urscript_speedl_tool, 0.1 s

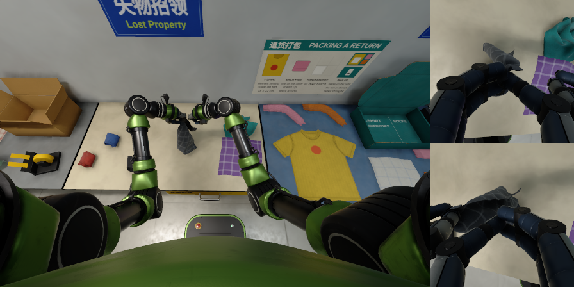R -91 680 486, -34 88 33, 94 33 9, 0, tips 0 -5 145, 12 4 146, -12 4 146. L -172 679 488, 20 91 35, 97 -23 3, 0, tips 0 7 145, 12 -6 147, -12 -5 146. Base. Head 0 62. Camera 1754, 0 88 47, 100 0 0

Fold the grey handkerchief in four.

speedl(in_tool([0.000, 0.000, 0.000, 0.00, 0.00, 0.00]), a=5) # right
rq_move(255) # right
set_thumb([0.000, 0.000, 0.000]) # right
set_index([0.000, 0.000, 0.000]) # right
set_middle([0.000, 0.000, 0.000]) # right
speedl(in_tool([0.000, 0.000, 0.000, 0.00, 0.00, 0.00]), a=5) # left
rq_move(255) # left
set_thumb([0.000, 0.000, 0.000]) # left
set_index([0.000, 0.000, 0.000]) # left
set_middle([0.000, 0.000, 0.000]) # left
set_base([0.000, 0.000, 0.00])
set_head([0.00, 0.00])
